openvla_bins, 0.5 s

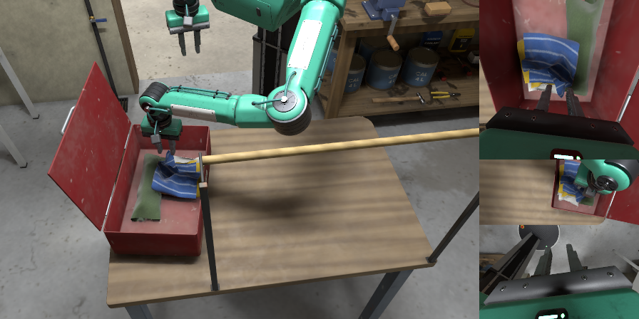R -142 -319 1213, -1 64 76, -95 23 -21, 30. L -226 -30 1293, 0 65 76, -99 -12 11, 30. Base. Camera 1091, 0 -64 -77

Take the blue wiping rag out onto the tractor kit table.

128 128 128 128 128 128 70 123 122 161 129 162 167 79 128 128 128
